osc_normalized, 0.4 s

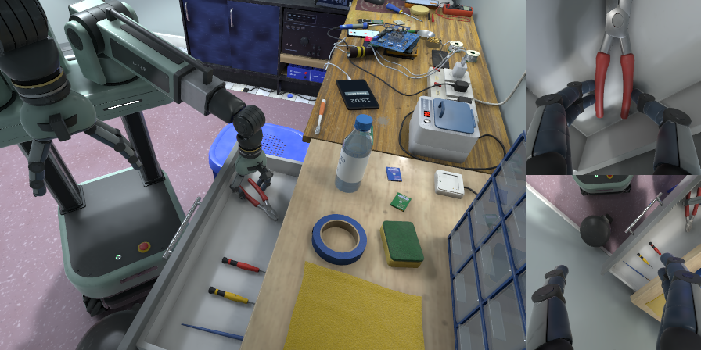R 575 56 1010, 0 0 -100, 0 100 0, 126, tips 0 -75 146, 12 74 147, -12 74 147. L 458 400 673, 0 1 -100, 13 -99 -1, 47, tips 0 32 145, 12 -32 146, -12 -32 146. Camera 1044 130 1402, -62 32 -72, 46 89 0

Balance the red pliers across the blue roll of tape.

[0.000, 0.000, 0.000, 0.000, 0.000, 0.000, -1.00, 0.000, 0.000, 0.000, 0.000, 0.000, 0.000, 0.000, 0.000, 0.000, 0.021, 0.016, 0.287, -0.013, 0.003, 0.000, 0.49, 0.000, 0.000, 0.000, 0.000, 0.000, 0.000, 0.000, 0.000, 0.000]
